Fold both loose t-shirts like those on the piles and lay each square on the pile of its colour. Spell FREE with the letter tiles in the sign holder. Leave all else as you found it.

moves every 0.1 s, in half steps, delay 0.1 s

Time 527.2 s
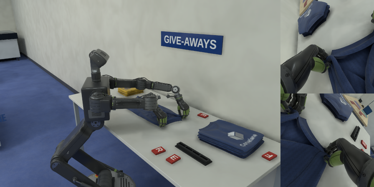C520 R527712643493600505579509440002t516543621i521559624m504561624r487560622l472562609e504642581 L571711674493599509441489580002t516456621i521439624m504438623r488439622l472437609e491651709

R498502499503500502500t505530481i499480491m500491496r500498500 L497502498502500501500i498521492
Rt505531481i499479491m500490496r500498500l500498500 Lt505468480i499522491m500510496r500502500l500502500
Rt505531481i499478491r500498500l500498500 L499502502503500500500i501523491r500502500l500502500
R497504500500500503500m501490496 L497504500503500502500t506467479i501524490m500510496
Rt507532480i504477491m501490496r500498500l500498500 L497504500
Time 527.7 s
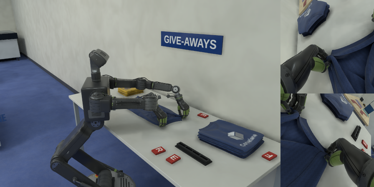C520 R527712643492599507579511440000t514545620i516560624m503559623r487557622l472559609e504642581 L571711674493599510441488580001t516455621i519439624m504439624r488442622l472440609e491651709

Rm501489496 Lm501511496r500501500l500501500
hold
Rt507533480i504476490r500499500l500499500 Lt504467479i497525490r500501500l500501500
Rm501489495 Lr500501500
Rt507534479r500499500 Lt504466478m500512495r500501500l500501500
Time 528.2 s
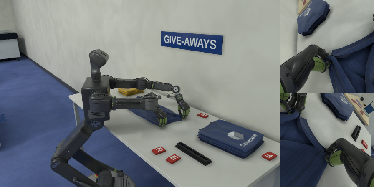C520 R527712643491599507579511440000t515544621i518560625m503558624r487555622l472557609e504642581 L571711674492599510441487579001t517455621i523439625m505439625r488443622l472442609e491650708

Ri500475489m501488495r500499500l500499500 Li496525489r500501500
L496504499r500501500
R497498500500498500500r500499500e500490503 L496496499498500499500t504465478l500501500
R496490502498496499500t505535478r500499500l501499500e500486503 L495488504495498496500r500501500
R494480505496496495500i497475488m501488494 L494476505494496495500m501512495e491486533
R491470506496498495500i497474488m501487494r500499500 L494466505495496494500i497527488m501513494r500501500
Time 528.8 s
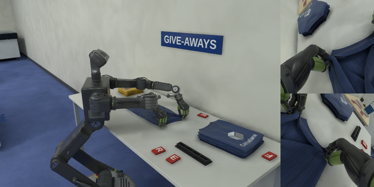C520 R527712643491599506580511441000t517545621i523560625m504558625r487554622l472556609e504641581 L571710674493599509440489579000t517455621i523439626m504440625r488445622l472443609e490650711

R492466504496498495500r500499500l500499500 L492464504495498494500l501501500
R494466505496496495500i497473488 L491464506494498495500
R490462510496494495500t505534478r500499500 L490460510494496495500t505465477r500501500
R484458515496494495500l500499500 L485458517495494496500
R479454522498494493500i497472487m501488494r500499500 L481452523495494496500
